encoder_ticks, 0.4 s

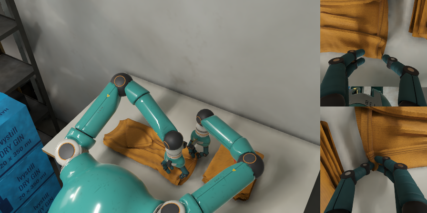R joints 119 51 -83 94 104 -81 -23, 513 -56 28, -9 9 -99, -1 100 9, 0, tips 0 -5 145, 12 10 147, -12 12 145. L joints 145 34 -96 115 -74 71 17, 360 -49 64, 9 4 -99, 0 -100 -4, 40, tips 0 29 145, 12 -28 147, -12 -28 147. Torso joints 352. Camera -362 -589 1327, 55 46 -70, 60 -80 -5
3407,2629,1101,3115,3227,1130,1783,0,0,-5,145,12,10,147,-12,12,145,3699,2432,961,3359,1205,2854,2236,40,0,29,145,12,-28,147,-12,-28,147,352

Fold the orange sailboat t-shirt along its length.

3407,2629,1100,3115,3227,1130,1783,0,0,22,127,12,-16,134,-12,-8,136,3685,2397,935,3345,1179,2831,2252,40,0,29,145,12,-28,147,-12,-28,147,352
